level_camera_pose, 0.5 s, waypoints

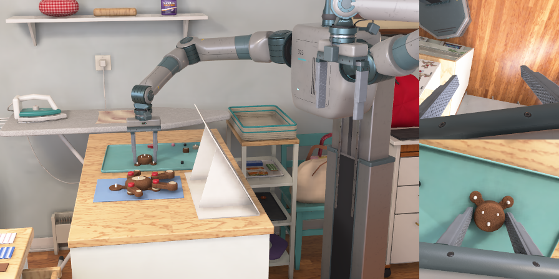R -257 718 2136, 0 100 0, -99 0 -16, 67. L 320 338 1391, 0 100 0, 48 0 -87, 128. Base. Camera 736, 0 29 96, 100 1 0
R436680784500600500401500484067 L580584598500600500548500413128 B500500500

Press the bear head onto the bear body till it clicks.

R436680784500600500401500484060
